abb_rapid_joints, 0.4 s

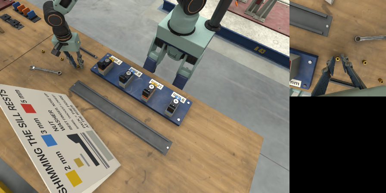R joints 39 47 2 86 -2 47 -70, 476 -348 21, 0 0 -100, 55 -84 0, 25. Torso joints 381. Base. Camera 752 194 689, -43 -20 -88, -55 83 8
MoveAbsJ [39.5,47.2,2.3,86.0,-2.4,46.9,-69.6], vmax, fine, tool0;
g_MoveTo 25.1;
Set_torso [381.0];
Set_base [0.0,0.0,0.0];

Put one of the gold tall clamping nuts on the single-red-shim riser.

MoveAbsJ [39.4,47.3,2.3,86.1,-2.4,46.7,-69.5], vmax, fine, tool0;
g_MoveTo 7.4;
